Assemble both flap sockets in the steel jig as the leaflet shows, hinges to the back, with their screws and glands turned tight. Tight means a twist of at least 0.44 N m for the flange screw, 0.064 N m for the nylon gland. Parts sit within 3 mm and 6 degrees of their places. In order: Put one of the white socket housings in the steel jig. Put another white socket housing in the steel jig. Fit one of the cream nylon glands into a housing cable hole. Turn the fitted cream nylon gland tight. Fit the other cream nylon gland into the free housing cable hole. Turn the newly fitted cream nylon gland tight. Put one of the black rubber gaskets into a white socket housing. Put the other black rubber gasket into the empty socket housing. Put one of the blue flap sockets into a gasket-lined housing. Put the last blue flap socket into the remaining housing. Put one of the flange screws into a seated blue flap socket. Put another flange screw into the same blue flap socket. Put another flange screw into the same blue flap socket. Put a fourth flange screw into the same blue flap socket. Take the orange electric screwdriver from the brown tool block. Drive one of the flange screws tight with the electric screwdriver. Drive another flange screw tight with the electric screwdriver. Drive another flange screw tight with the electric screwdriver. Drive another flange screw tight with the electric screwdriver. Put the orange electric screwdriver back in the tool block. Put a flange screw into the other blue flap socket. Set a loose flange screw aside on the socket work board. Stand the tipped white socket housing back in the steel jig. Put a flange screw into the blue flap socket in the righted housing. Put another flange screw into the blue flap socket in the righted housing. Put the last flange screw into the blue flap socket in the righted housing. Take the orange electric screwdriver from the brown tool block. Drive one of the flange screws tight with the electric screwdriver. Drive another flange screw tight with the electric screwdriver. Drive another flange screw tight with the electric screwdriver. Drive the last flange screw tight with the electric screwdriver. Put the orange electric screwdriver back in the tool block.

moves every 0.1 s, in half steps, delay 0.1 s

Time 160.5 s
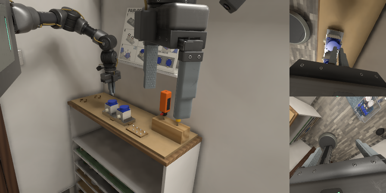C521 R507532323500600500532500405110e465450278 L456609537505600506574492566008e401509538

L497552517493546507500
L497546507495524506500
L500526503497510502500
L500506500
hold
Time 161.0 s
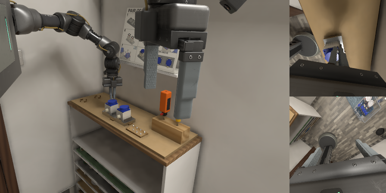C521 R508532323500600500532500405110e465450278 L456619541500600500593500536008e406513536

hold
hold
L499500498
L500502497
L500502497
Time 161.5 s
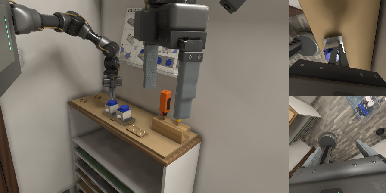C521 R508532323500600500532500405110e465450278 L456619541500600500593500536008e406513536

L500504497
L499506498
L500506500
L500500500
hold
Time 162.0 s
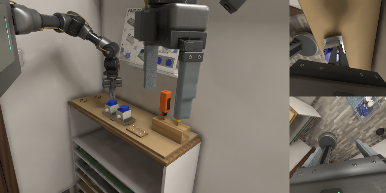C521 R507532323500600500532500405110e465450278 L456620541500600500593500536008e406514536

hold
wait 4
L498498501
hold
hold
L497498500
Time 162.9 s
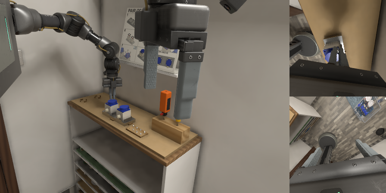C521 R508532323500600500532500405110e465450278 L456620541500600500593500536008e406514536

L497500500
L500502500
L500504500
L500504500
L500506500
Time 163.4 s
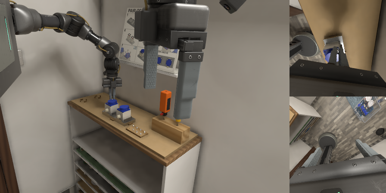C521 R508532323500600500532500405110e465450278 L456620541500600500593500536008e406514536

L500500500
hold
hold
hold
hold
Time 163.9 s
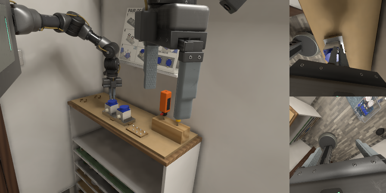C521 R508532323500600500532500405110e465450278 L456620541500600500593500536008e406514536

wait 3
L500498500
hold
L499496498
hold
L499500498
hold
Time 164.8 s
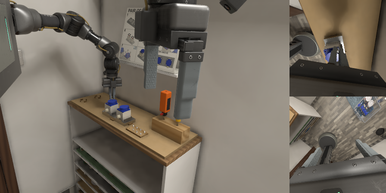C521 R508532323500600500532500405110e465450278 L455619541500600500593500536008e406513536

L500504500
L500506500
L500506500
L500506500
L500504500
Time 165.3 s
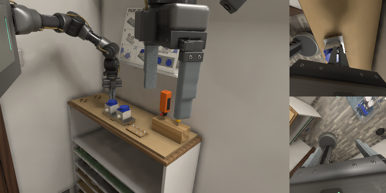C521 R508532323500600500532500405110e465450278 L455620541500600500593500536008e406514536

L499504498
hold
L500502500
L500500500500502500500
hold
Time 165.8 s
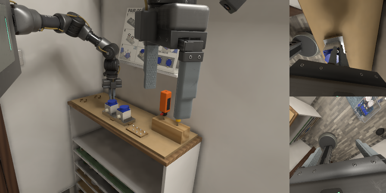C521 R508532323500600500532500405110e465450278 L455621541500600500593500536008e406515536

hold
L500500500500500500510
L500500500500500500506
hold
hold
L500498500
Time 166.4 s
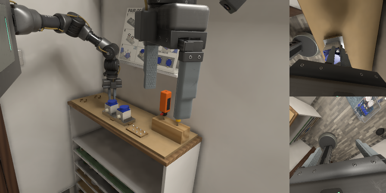C521 R508532323500600500532500405110e465450278 L455621541500600500594500535015e406515536

L500490500
L500472497500498500500
L504438495500494500500
L513418484500488500500
L536436455500482500500
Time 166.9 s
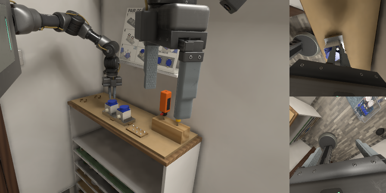C521 R508532323500600500532500405110e465450278 L456614540500600500593500537014e404509537

L559476424498476501503
L576512407498476501500
L583532402501478502500
L582540401500480500500
L580540399500480500500
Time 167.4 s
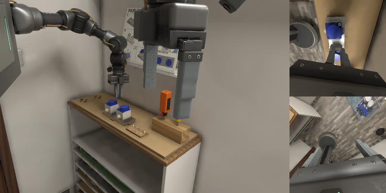C521 R508532323500600500532500405110e465450278 L471612521500600500585500553017e421512528

L579538400500480500500
L577544404500480500500
L563568419499478498500
L544588442500478497500
L524590471502484499500
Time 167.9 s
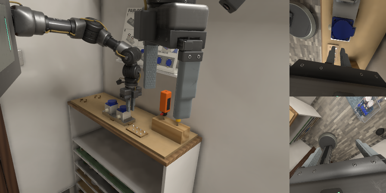C521 R507532323500600500532500405110e465450278 L487622500499600499575501566017e436521513

L510572490502492499500
L500542500500496500500
hold
hold
hold
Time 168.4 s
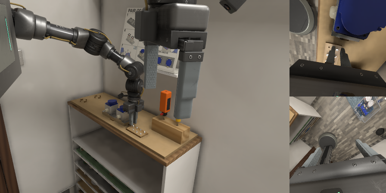C521 R508532323500600500532500405110e465450278 L490637496499600500569501572017e441532505

hold
L501506502
L500512500
L500514500
L502510499
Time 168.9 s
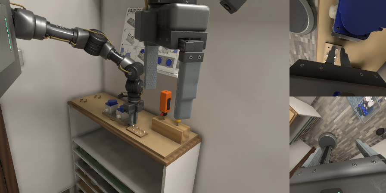C521 R508532323500600500532500405110e465450278 L490638496499600500569501572017e441533505

L502506499
L500502497502500499483
L500500500
hold
hold
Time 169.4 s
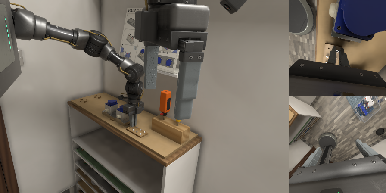C521 R508532323500600500532500405110e465450278 L490639496500600500570500572009e441534504

L500498500
L500488500
L498470501
L488442504504488495500
L473420507509476491500e470440555
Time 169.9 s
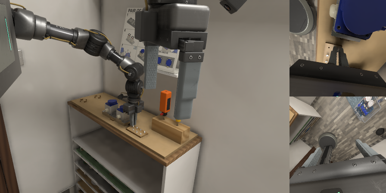C521 R508532323500600500532500405110e465450278 L490637496500600501570500572008e441532505

L448412513512468489500e449436570
L424418517511466492500
L407434531509466491500
L402452545504464492500
L403472564498464494500
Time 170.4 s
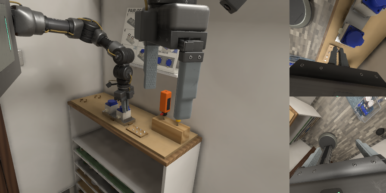C521 R507532323500600500532500405110e465450278 L477618500507599510550488586008e428519522

L408488578493464497500
L415498587488464501500
L420498591488460504500
L429496594489456505500
L437498591489454508500
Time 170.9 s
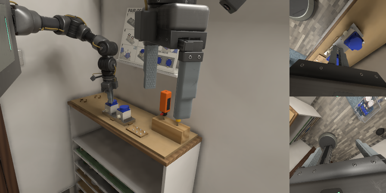C521 R507532323500600500532500405110e465450278 L456614518506600506521492597008e403517537

L456518566490468507500
L475536535492484506500
L491534511
L500514503500500503500
L502502499
